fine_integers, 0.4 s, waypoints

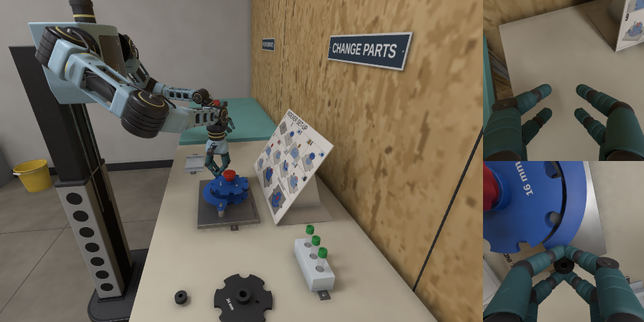R 449 -123 923, -2 -1 -100, -95 31 1, 0, tips 19 -5 130, 19 6 130, -19 6 130, -19 -5 130. L 522 249 960, 60 -26 -76, -39 -92 0, 31, tips 19 24 131, 19 -23 131, -19 -24 131, -19 23 131. Base. Camera 436 -978 1378, 11 89 -44, 99 -13 -1
44879,-12294,92346,18288,-25286,44,0,1873,-451,13015,1857,636,13003,-1857,564,13039,-1857,-507,13019,52187,24893,96031,27672,-5622,10168,3072,1864,2370,13106,1857,-2322,13104,-1857,-2377,13112,-1857,2340,13124,0,0,0

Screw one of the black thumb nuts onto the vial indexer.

44984,-12276,92250,2912,-31109,8,0,1874,647,12416,1857,-993,12160,-1857,-1186,12090,-1857,1201,12082,52208,24927,96009,27675,-5622,10162,3084,1865,2317,13064,1857,-2324,13152,-1857,-2340,13092,-1857,2349,13130,12,-13,2
